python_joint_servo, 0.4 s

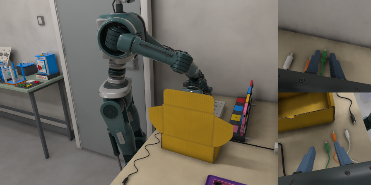R joints 70 9 -110 76 77 -96 5, 390 -112 88, -19 -50 -85, -93 37 -1, 46. L joints 48 14 -84 51 14 -87 -56, 537 270 25, 27 72 -64, 93 -37 -2, 24. Torso joints 499. Base. Camera 281 -1260 676, -13 92 -38, 99 12 -6
right.servo_j([1.223, 0.159, -1.921, 1.331, 1.348, -1.674, 0.095])
right.gripper.move(0.046)
left.servo_j([0.835, 0.240, -1.466, 0.883, 0.236, -1.514, -0.979])
left.gripper.move(0.024)
torso.move(0.499)
base.move(0.000, 0.000, 0.000)

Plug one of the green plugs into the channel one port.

left.servo_j([0.827, 0.215, -1.467, 0.817, 0.230, -1.471, -0.979])
